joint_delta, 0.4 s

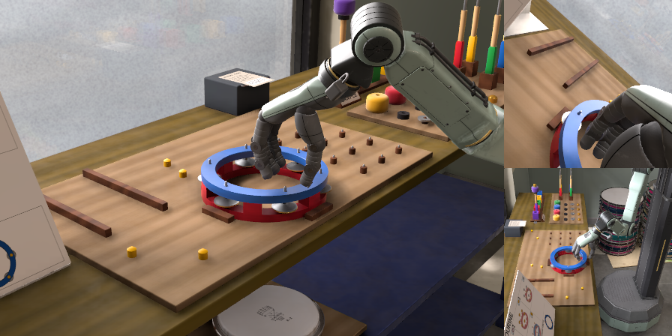R joints -50 11 119 -26 -101 33, 460 334 879, 0 0 -100, 100 8 0, 47, tips 19 23 148, 27 89 150, 5 89 150, -16 89 146. Torso joints 595. Camera -97 1175 1320, 55 -74 -40, -80 -60 1

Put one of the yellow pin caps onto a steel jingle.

R500499500500501500525t500468501i494530500m502464453r502461461
